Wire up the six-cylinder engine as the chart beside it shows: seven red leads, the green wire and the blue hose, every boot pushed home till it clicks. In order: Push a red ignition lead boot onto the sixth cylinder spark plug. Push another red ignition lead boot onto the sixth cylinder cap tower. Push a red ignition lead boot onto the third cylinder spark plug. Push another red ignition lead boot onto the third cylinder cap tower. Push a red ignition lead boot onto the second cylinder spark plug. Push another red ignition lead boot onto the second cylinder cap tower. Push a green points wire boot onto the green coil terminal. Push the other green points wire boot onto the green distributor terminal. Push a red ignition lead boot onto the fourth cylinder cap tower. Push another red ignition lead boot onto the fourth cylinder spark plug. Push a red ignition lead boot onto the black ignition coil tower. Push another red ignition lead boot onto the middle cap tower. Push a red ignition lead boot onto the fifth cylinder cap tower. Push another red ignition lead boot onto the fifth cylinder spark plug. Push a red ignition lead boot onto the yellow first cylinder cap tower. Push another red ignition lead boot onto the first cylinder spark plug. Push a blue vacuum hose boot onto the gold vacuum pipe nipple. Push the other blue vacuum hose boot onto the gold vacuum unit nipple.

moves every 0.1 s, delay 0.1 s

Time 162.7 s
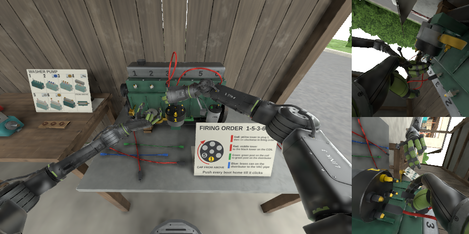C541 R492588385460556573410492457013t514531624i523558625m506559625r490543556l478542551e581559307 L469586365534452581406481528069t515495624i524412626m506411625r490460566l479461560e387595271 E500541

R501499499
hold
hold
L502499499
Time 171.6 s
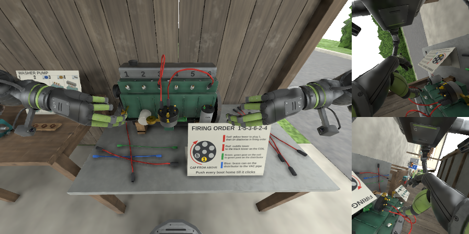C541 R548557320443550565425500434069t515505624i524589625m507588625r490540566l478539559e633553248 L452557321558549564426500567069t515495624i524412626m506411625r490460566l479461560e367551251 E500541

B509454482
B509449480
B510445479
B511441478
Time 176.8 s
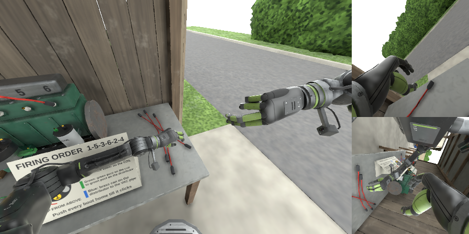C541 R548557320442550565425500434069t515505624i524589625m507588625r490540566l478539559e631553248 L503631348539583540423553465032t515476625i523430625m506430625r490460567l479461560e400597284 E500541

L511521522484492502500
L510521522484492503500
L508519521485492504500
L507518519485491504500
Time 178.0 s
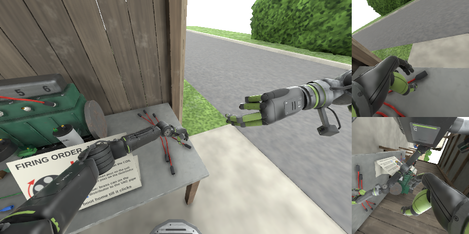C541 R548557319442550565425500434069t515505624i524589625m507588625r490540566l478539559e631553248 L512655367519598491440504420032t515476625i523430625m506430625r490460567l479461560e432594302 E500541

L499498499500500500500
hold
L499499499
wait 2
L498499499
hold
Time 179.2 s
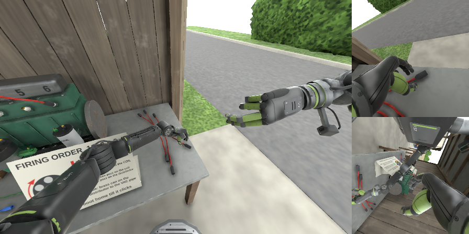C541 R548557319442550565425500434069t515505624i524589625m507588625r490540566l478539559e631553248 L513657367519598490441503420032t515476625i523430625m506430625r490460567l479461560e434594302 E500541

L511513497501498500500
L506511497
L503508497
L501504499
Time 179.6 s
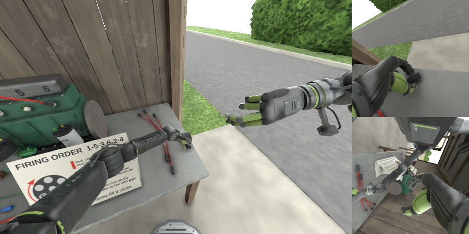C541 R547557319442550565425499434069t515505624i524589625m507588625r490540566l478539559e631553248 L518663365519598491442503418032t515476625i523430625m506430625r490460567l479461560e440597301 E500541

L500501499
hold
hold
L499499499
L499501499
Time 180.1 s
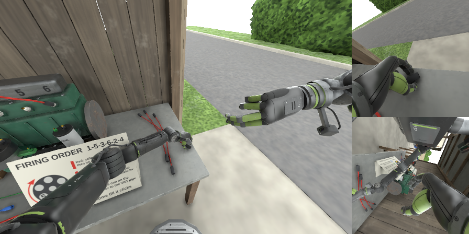C541 R547557319442550565425500434069t515505624i524589625m507588625r490540566l478539559e631553248 L518664365519598491442504418032t515476625i523430625m506430625r490460567l479461560e441597301 E500541

L499502499
L500502499
L499499499
hold
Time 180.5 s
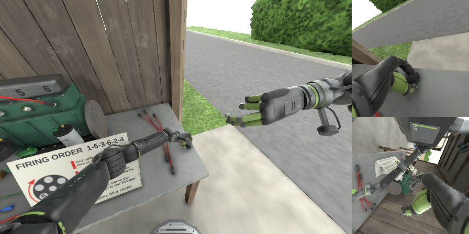C541 R547557319442550565425500434069t515505624i524589625m507588625r490540566l478539559e631553248 L518665366519598491442504418032t515477625i523430625m506430625r490460567l479461560e442598301 E500541

hold
hold
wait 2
L500499499t500494500i500504500m500505500
hold
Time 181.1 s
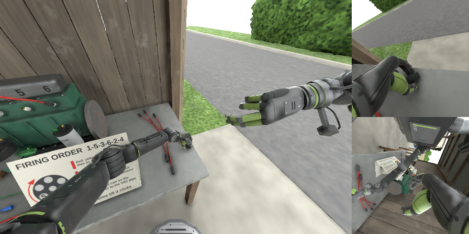C541 R547557319442550565425500434069t515505624i524589625m507588625r490540566l478539559e631553248 L518665365519598491442504418032t515477625i523430625m506430625r490460567l479461560e441598301 E500541

Lt500494500i500504500m500505500
Lt500495500i500504500m500505500
Lt500495500i500504500
Lt500495500i500504500m500505500
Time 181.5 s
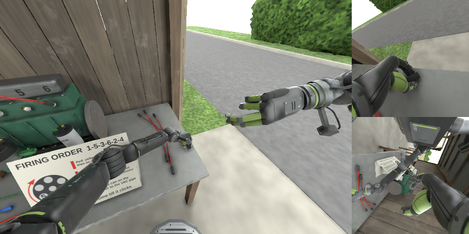C541 R547557319442550565425500434069t515505624i524589625m507588625r490540566l478539559e631553248 L518665365519598491442504418019t515469625i524435625m506436625r490460567l479461560e442598300 E500541

Lt500500499i500505500m501500500
Lt500493498i500502499m500503499r500500499l500500499
Lt501485495i499505498m500506497r500500497l501500497
Lt502479493i499507497m499509496
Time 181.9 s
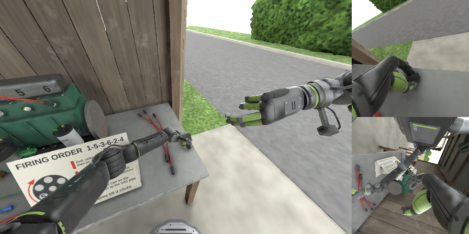C541 R547557319442550565425500434069t515505624i524589625m507588625r490540566l478539559e631553248 L518665365519598491442504418016t515469625i524437625m506437625r490460566l478461560e442598300 E500541

Lr500500497l501499497
Lt502482494i499508497r500500497l501500497
L499500499r500500497l501500498
Lr500500497l500500498
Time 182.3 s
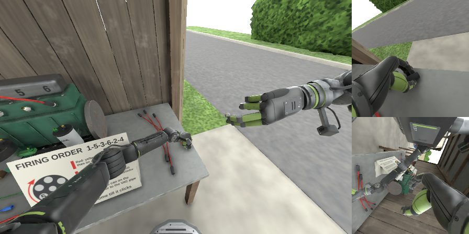C541 R547557319442550565425500434069t515505624i524589625m507588625r490540566l478539559e631553248 L518665365519598491442504418015t515467624i524437625m506437625r490460562l479461556e442598300 E500541

hold
Lr500500497l500500498
hold
Lr500499498l500499498
hold
R499500499499501500500t500511500i500490500m500489500 L498496498500499497500t502480493i498509497m500510496r499499499
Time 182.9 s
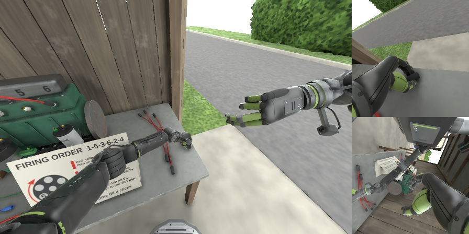C541 R547557319442550565425500434069t515505624i524589625m507588625r490540566l478539559e631553248 L518665365519598491442504418015t515467624i524437625m506437625r491460558l479460552e442598301 E500541

R499503500498502500500t500512500i500488500m500488500 L498487495500497493500r499499499l500499499
R498509502496503499500t500511500i500489500m500488500 L497478490501496488500
R498517504495505499500t500509500m500495500 L496471483502495484500r500499499l500499499
R497525506495506499500t500502500i500495500m500495500 L494467476503496482500
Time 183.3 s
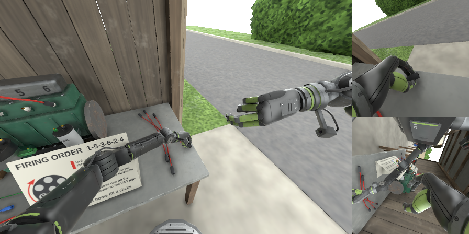C541 R547560320445553565423497437044t515517624i524576626m507576625r490540566l478539559e631553248 L518659362531595493447511416014t515467624i523437625m506437625r490459557l478459551e435599299 E500541

R497530507495505498500t500503500i500495500 L494463471504497481500
R496535508494504498500t501500500i500499500m500499500 L494462467504498481500r500499499
R495538509495504499500t501508499i499496499m499497499r500500499l501500499 L494460465505500481500
R493540509496504499500t500503500i500498500m500499500r500500501l501500500 L494458466505501481500
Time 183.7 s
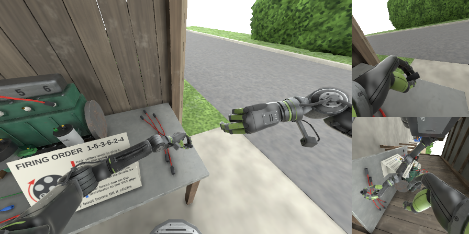C541 R547575324451559564418494443037t515520624i524572626m507572625r490540566l478539559e631555249 L517643350556583500456530415014t515467624i523437625m506437625r490458556l478458551e418606288 E500541

R492541509496503498500t500509498i499495499m500495499r500500499l500500499 L494456466506503482500
R491541508497502498500t499498500i500501500m500501500r500500501l500500501 L494455468506505482500
R490541508498501499500 L494454470506506483500
R489540507498501499500m500502501 L495454473506507484500
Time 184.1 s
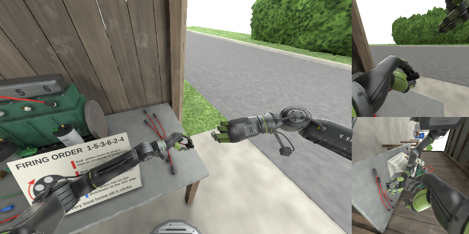C541 R544593328454563562416492446030t515525624i523569625m506570625r490540566l479539559e630559254 L515623337576565504463548421014t515467624i523437625m506437625r490457556l478458551e406609277 E500541

R487539506 L495452475506508484500
R486538506499500498500e492511518 L495451477505510484500
R486536506500499498500 L495451480505511485500
R486533506500499498500 L495451483505512485500
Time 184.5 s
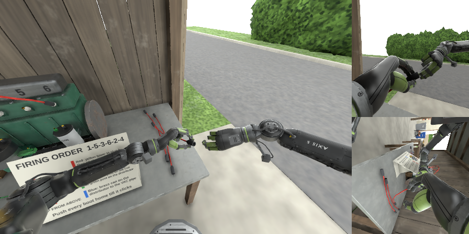C541 R539611331455565561416492446034t515522624i523571625m506571625r490540566l479539560e627565261 L514602326589546498466563430014t515467624i523437625m506437625r490457556l478458551e397601277 E500541

R485533504500498498500 L495451485505513486500e488450524
R485530503501497498500 L496452488504513487500e495457520
R485527503502498499500 L497454490503514487500e501463519
R485525503502498499500 L497455494503515487500
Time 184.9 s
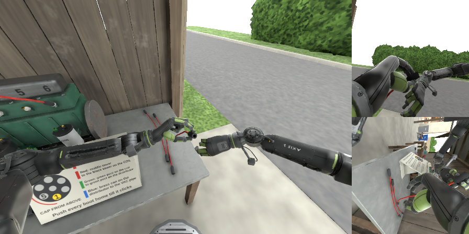C541 R532625334455566560418495443034t515522624i523571625m506571625r490540566l479539560e623571268 L512580320595527483469574440014t516467624i523437625m506438625r490457556l478458551e391581286 E500541

R485524502502497499500 L497456495503515488500
R486521503502497499500 L497458497502515489500
R487518503502497498500 L498461499501516489500
R488515503502497498500 L498465501501516489500
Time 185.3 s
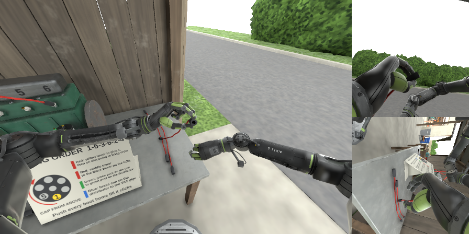C541 R526636335453565560420497440034t515522624i523571625m506571625r490540566l479539560e618578274 L511562318592511463470581450014t516467624i523437625m506438625r490457556l478458551e394569293 E500541

R489514502502497499500 L498469502500516489500
R490511502 L498475503500514490500
R493507503501499500500 L498481503500512492500
R495504502 L491487508499509494500
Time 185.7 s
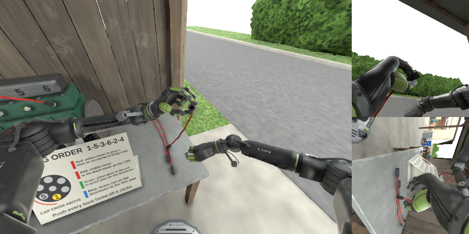C541 R522641337452564559422500437034t515522624i523571625m506571625r490540566l479539560e613582277 L510549319582498443472586457014t516467624i523437625m506438625r490457556l478458551e401564300 E500541

L477493518
L468498526
R499499499 L465499527
L468499525e497493499
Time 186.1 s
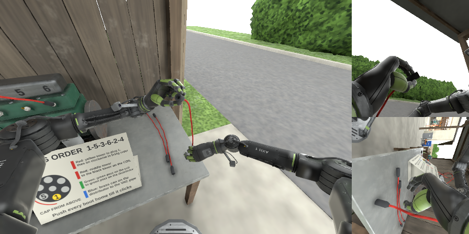C541 R521642337451564559423500437034t515522624i523571625m506571625r490540566l479539560e612583278 L500547327579495438473586458014t516467624i523437625m506438625r490457556l478458551e402563301 E500541

L472499523
L476498520t500480493
L480498516
L486499510
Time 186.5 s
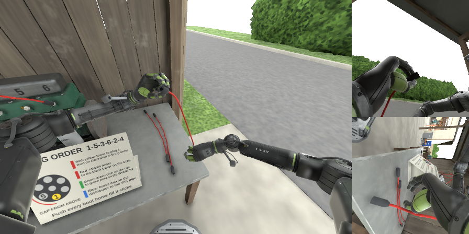C541 R521642337452564559423500437034t515522624i523571625m506571625r490540566l479539560e612583278 L488546338579495439473586457014t516467624i523437625m506438625r490457556l478458551e402560300 E500541

L493499504
hold
hold
hold
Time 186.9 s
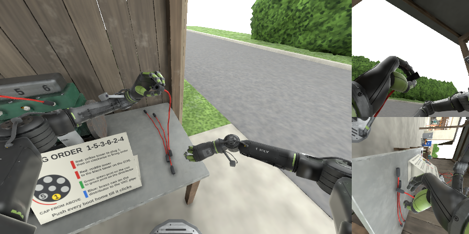C541 R521642337452564559423500437034t515522624i523571625m506571625r490540566l479539560e612583278 L485546340579495438473586458014t516467624i523437625m506438625r490457556l478458551e402560301 E500541

hold
hold
L501499499t499480493i500509498
hold
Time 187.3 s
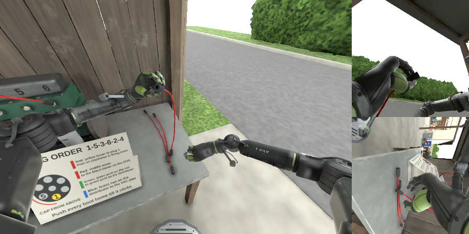C541 R521642337452564559423500437034t515522624i523571625m506571625r490540566l479539560e612583278 L485546340579495438473586458014t516467624i523437625m506438625r490457556l478458551e402560301 E500541

hold
hold
hold
hold
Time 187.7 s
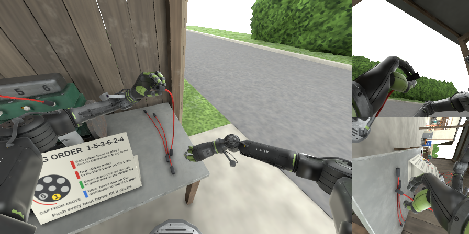C541 R521642337452564559423500437034t515522624i523571625m506571625r490540566l479539560e612583278 L486546340579495438473586457014t515467624i524438625m507438625r490457556l478458551e402560301 E500541

hold
hold
hold
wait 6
Lt502480493i498508497m499511495
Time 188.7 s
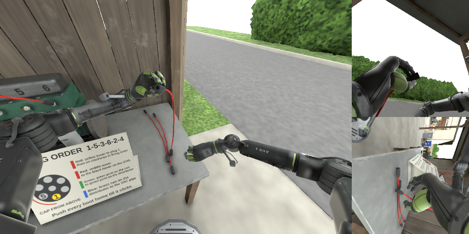C541 R521642337452564559423500437034t515522624i523571625m506571625r490540566l479539560e612583278 L486546340579495438473586457014t515467624i524438625m507438625r490457556l478458551e402560301 E500541

hold
hold
hold
hold
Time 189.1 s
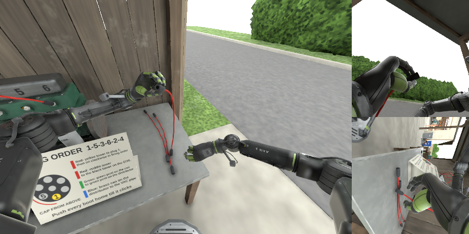C541 R521642337452564559423500437034t515522624i523571625m506571625r490540566l479539560e612583278 L486546340579495438473586457014t515467624i524438625m506438625r490457556l478458551e402560301 E500541

R495505505498496502500
R488513512497492504500
R480520517496489507500
R475523520496488509500
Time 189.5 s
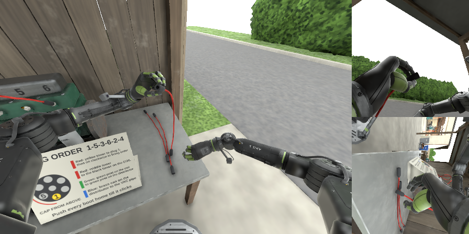C541 R517646341444564553428495431034t515522624i523571625m506571625r490540566l479539560e608586281 L486546340579495438473586458014t516467624i524438625m506438625r490457556l478458551e402560301 E500541

R473523517497487509500
R473520511498487509500
R475516507499489508500
R479513504500492506500
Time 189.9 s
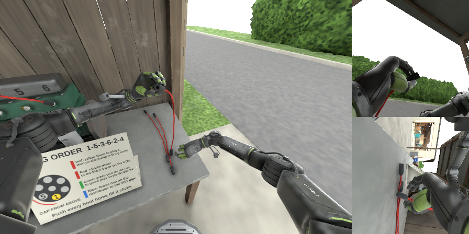C541 R505655346426557537445482419034t515522624i523571625m506571625r490540566l479539560e586598290 L486546340579495438473586457014t516467624i524438625m506438625r490457556l478458551e402560301 E500541

R483510503501496503500
R485508504
R489507504e471499506
R491506503500500500500e472497505
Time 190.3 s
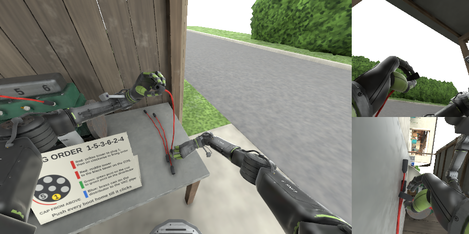C541 R498660349422553533450480416034t515522624i523571625m506571625r490540566l479539560e570601295 L486546340579495438473586458014t516467624i524438625m506438625r490457556l478458551e402560301 E500541

R494503502
R496502501
hold
hold
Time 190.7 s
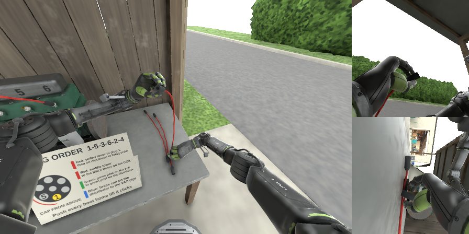C541 R495663350422553533450480416034t515522624i523571625m506571625r490540566l479539560e562601296 L486547340579494438473586457014t516467624i524438625m506438625r490457556l478458551e402561300 E500541

hold
hold
hold
hold
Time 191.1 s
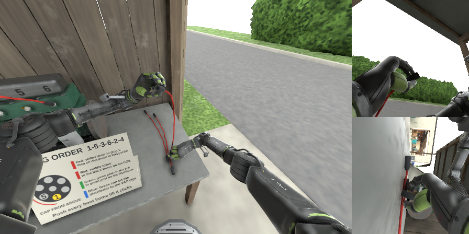C541 R495663350422553533450480416034t515522624i523571625m506571625r490540566l479539560e561601296 L486547340579495438473586458014t516467624i524438625m506438625r490457556l478458551e402561301 E500541

hold
hold
Rt500505500i500496500m500495500
hold
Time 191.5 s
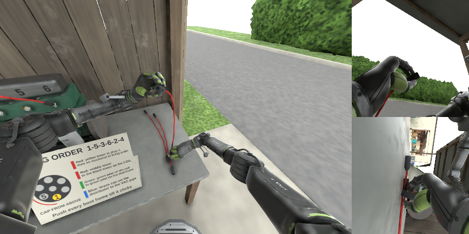C541 R495663350422553533450480416034t515522624i523571625m506571625r490540566l479539560e562601296 L486547340579495438473586458014t516467624i524438625m506438625r490457556l478458551e402561301 E500541

Ri500496500m500495500
Rt500504500i500496500m500495500 Lt500480493m500509496
Ri500496500m500495500
Rt500503500i500496500m500495500
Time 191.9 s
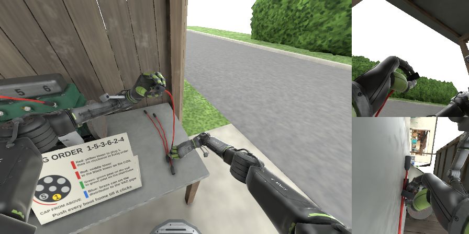C541 R495663350422553533450480416021t515528624i523565625m506564626r490540566l479539560e562601296 L486547340579495438473586457014t516467624i524438625m506438625r490457556l478458551e402561301 E500541

Rt500504500i500496500m500495500
Ri500496500m500494499
Rt500499500i500496500m500500499
Rt501504499i500499500m500498499r500500499l500500499
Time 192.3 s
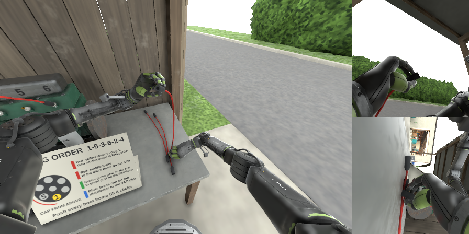C541 R495663350422553533450480416016t515529625i524561625m506560626r490540566l479539560e562601296 L486547340579495438473586457014t515467624i524438625m507438625r490457556l478458551e402561301 E500541

Rt501506499r500500497l500500498
Rm500497499l501500497
Ri500499499m500496499r500500497
R501498498l500501498
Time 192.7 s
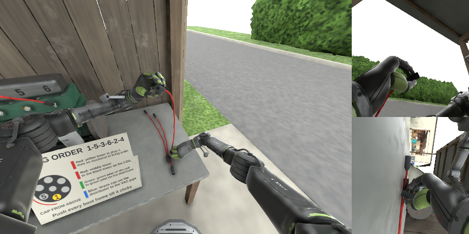C541 R495663350422553533450480416016t515530625i524562626m507561626r490540564l479539557e562601296 L486547340579495438473586457014t515467624i524438625m507438625r490457556l478458551e402561301 E500541

Rr500501498
hold
hold
hold
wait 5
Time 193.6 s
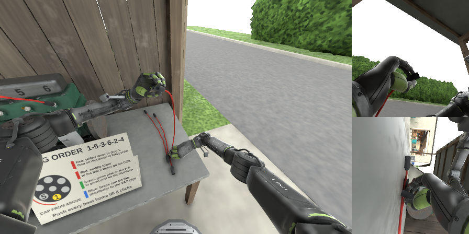C541 R495662350422553533450480416016t515530625i524561625m507560626r490541562l479540556e562601296 L486547340579495438473586457014t515467624i524438625m507438625r490457556l478458551e402561301 E500541

hold
hold
hold
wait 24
R501496499t501512496i499496499m499494497l500500499 L500500498501500500500t502474490i499512496m499513494
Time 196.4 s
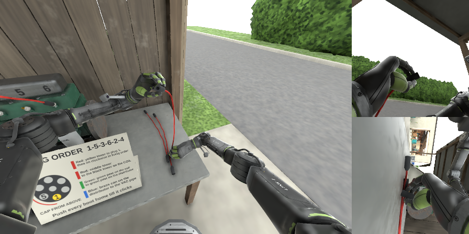C541 R495662350422553533450480416016t515530625i524561625m507560626r490541562l479540556e562601296 L486547340579495438473586457014t515467624i524438625m507438625r490457556l478458551e402561301 E500541

R502489499t502522492i498491497m499489495r500501498 L499501498504499500500t502473489i498512496
R504481499t503530488i498487496m499485493r500500497l500501498 L499502499507497500500t502472489i498513496m499514494
R507475498i498486495r500500497l501501498 L498504499511495501500
R509472498499501500500r499501497l501501498 L496507498515494501500
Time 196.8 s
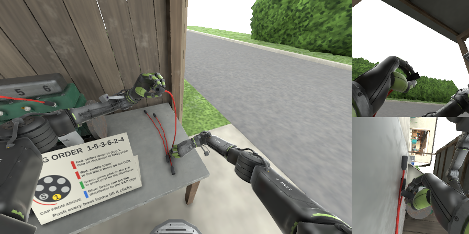C541 R496659350422553533450480416013t516532624i523561625m507560626r490541560l478540555e567600296 L485548340580498440474588462014t515467624i524438625m506438625r490457556l478458551e402561300 E500541

R510472497498504499500l500501498 L494509497517494501500
R510471497497506499500 L493511498518494501500
R511470498497506499500 L493512498518493501500
R512469498497506499500t502528488m498485492r500501499l500500499 L493513498517493501500
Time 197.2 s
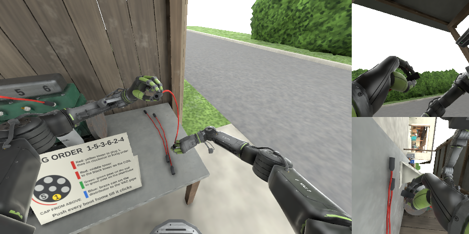C541 R500647349425555536445479419013t516532624i524561625m507560626r490542557l478542552e582595294 L483553340585513449475595482014t515466624i524438625m506438625r490457556l478458551e401561300 E500541

R512469498497507499500 L493513498517494502500
R512469498497507499500 L493513498517494502500
R512470498497506499500 L493513497517493501500
R512470498498506499500 L493513497517493501500
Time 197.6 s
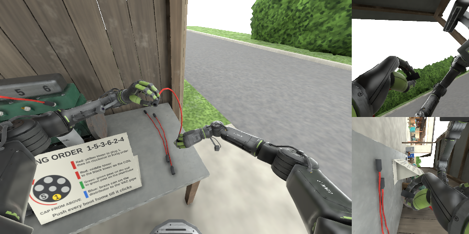C541 R505634349430559541437476426013t515532624i524561625m505559625r490543556l478542551e594589291 L480559340589526463474596504014t515466624i524438625m506438625r490457556l478458551e398561298 E500541

R511470498498507498500 L492512498517494501500
R511471499498507498500 L492511498517494501500
R511471499499506498500 L492511497517493501500e490497492
R511471499499506499500 L493510497517493501500
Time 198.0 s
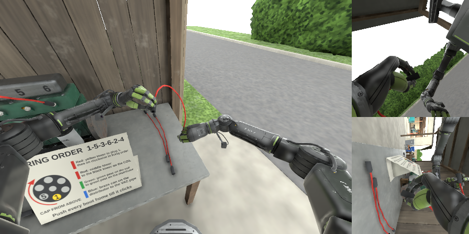C541 R510622349436562546429476434013t515532624i524561625m505559625r490543556l478542551e602582289 L476566340592534480471592526014t515466624i524438625m506438625r490457556l478458551e394562294 E500541

R510472498500506499500 L493509497518494501500
R510473498500506498500 L493508498518494502500
R509475499500505498500 L494507498517493502500
R509475499500505498500 L494507497516493501500
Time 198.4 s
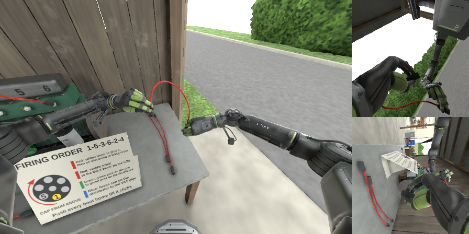C541 R515610349442564551422477441013t515532624i524561625m505559625r490543556l478542551e609574286 L473570340592539499466582546014t515466624i524438625m506438625r490457556l478458551e389561290 E500541

R509475499501506498500 L494506497517494501500
R508476499501506498500 L494504498517494501500
R507478499501505498500 L494503498517493501500
R507479499502505498500 L495502497517493501500
